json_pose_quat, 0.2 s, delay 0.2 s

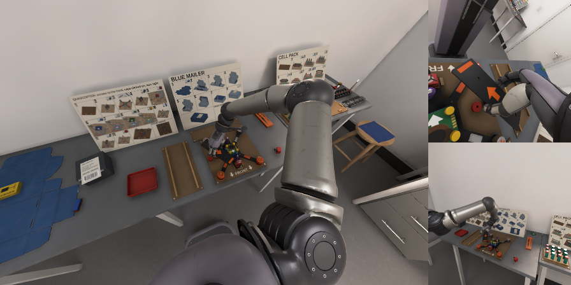R 437 -173 90, 0 -2 -100, -49 87 -2, 44, tips 13 9 105, 20 65 106, 6 65 105, -8 35 50. Base. Head -22 55. Camera 118 -30 665, 53 -21 -82, -38 -93 0
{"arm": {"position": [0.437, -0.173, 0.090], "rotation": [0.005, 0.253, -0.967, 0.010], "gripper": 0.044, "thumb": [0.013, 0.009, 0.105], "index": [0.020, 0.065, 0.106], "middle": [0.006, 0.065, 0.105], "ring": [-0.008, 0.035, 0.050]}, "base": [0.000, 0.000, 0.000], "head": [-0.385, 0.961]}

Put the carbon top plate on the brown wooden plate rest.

{"arm": {"position": [0.430, -0.049, 0.088], "rotation": [0.006, 0.579, -0.815, 0.018], "gripper": 0.030, "thumb": [0.015, 0.016, 0.105], "index": [0.020, 0.062, 0.105], "middle": [0.006, 0.062, 0.104], "ring": [-0.008, 0.035, 0.049]}}
